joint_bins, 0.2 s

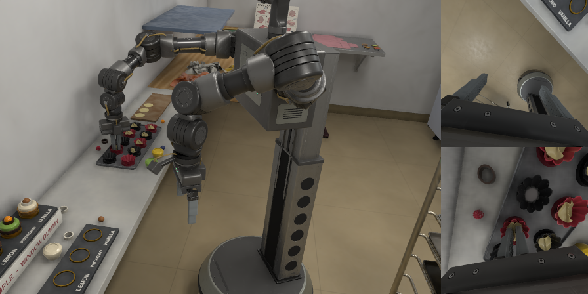R joints 88 20 -111 71 -68 5 42, 602 -220 878, 0 0 -100, -99 -17 0, 7. L joints -46 132 28 109 -57 18 140, 474 442 1045, 0 0 -100, 0 -100 0, 110. Torso joints 787. Base. Camera 673 1217 1644, -30 -83 -47, -95 31 6

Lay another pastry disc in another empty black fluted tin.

138 136 128 142 124 131 133 20 128 128 128 129 128 127 128 255 129 128 128 128
